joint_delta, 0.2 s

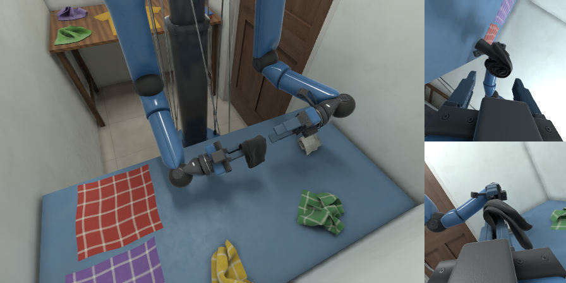R joints -3 2 71 104 -90 -88, 427 19 927, 2 97 24, 94 6 -33, 10. L joints 18 2 95 77 -110 22, 428 114 948, -2 -97 -25, 32 -25 91, 72. Torso joints 699. Base. Camera 736 -228 1444, -56 23 -79, 36 93 2

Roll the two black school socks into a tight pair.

R500500500500500497495 L499501504496499497500 B500500500
